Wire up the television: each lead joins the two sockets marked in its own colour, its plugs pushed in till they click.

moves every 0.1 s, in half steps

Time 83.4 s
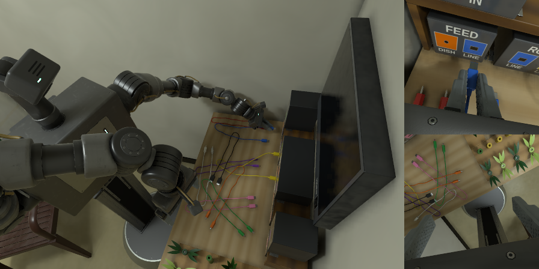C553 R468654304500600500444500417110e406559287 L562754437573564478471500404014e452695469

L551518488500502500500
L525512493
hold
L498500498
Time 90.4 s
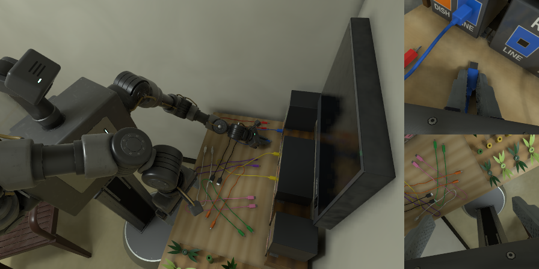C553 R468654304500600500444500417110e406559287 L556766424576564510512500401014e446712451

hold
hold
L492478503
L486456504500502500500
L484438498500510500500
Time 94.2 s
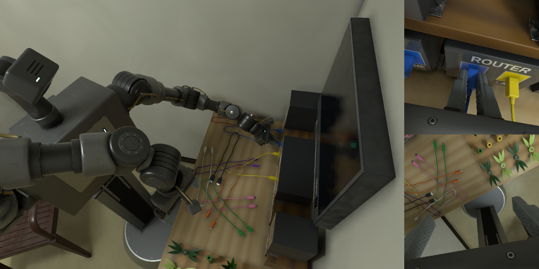C553 R468654305500600500444500417110e406559287 L567756413573565478470500405014e460702456

L502500498
L498500500
hold
R500500500 L498498500
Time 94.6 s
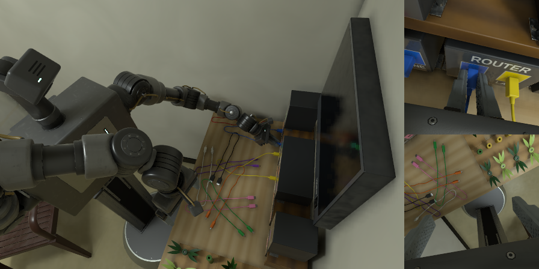C553 R468654304500600500444500417110e406559286 L567757413573564477470500405014e459702457

hold
hold
L498498500500500500500
hold
hold
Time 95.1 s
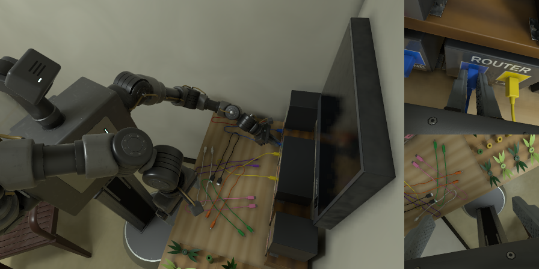C553 R469654304500600500444500417110e406559287 L567757413573564477470500405014e459702457

L498498500500500500517
hold
hold
hold
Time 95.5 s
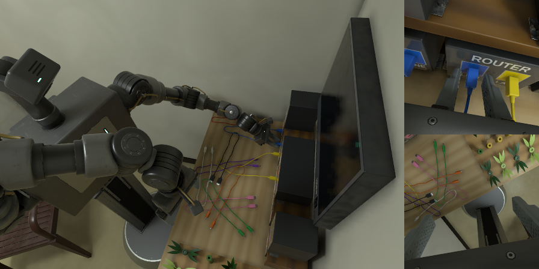C553 R468654304500600500444500417110e406559287 L566756413573564477470500405031e458702457

L488492503
L473476507
L451456513
L438438519e452476558
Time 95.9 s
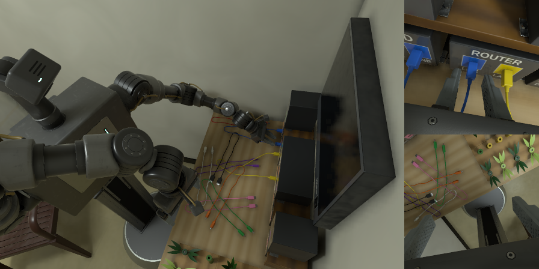C553 R469654304500600500444500417110e406559287 L560751415573564477470500405031e455700462

R496498500 L434434519e452472558
L445442516
L465460510
L484482504
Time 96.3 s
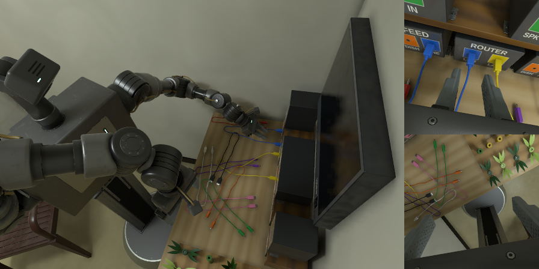C553 R468654304500600500444500417110e406559287 L550741418573564477470500405031e447695471

hold
hold
hold
hold
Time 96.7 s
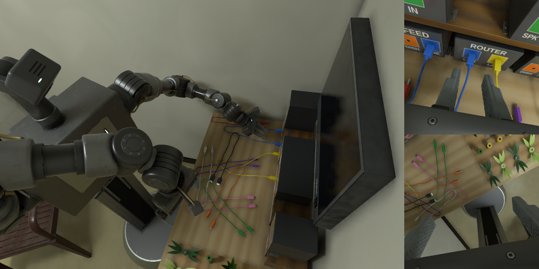C553 R468654304500600500444500417110e406559287 L551741418573564477470500405031e447695472

R500500500 L498500496500502500500
L498502480500508500500
L497506458500514500500
L497508436500522498500
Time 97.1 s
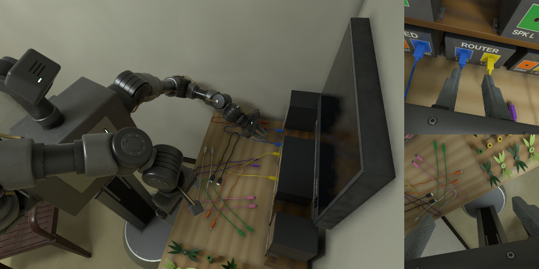C553 R468654305500600500444500417110e406559287 L550741414572564474466500406031e448695471

L493508416500530498500e531500487
L485508397500540498500e541494485
L477508386500546498500e546492483
L468510377500552496500e550490480
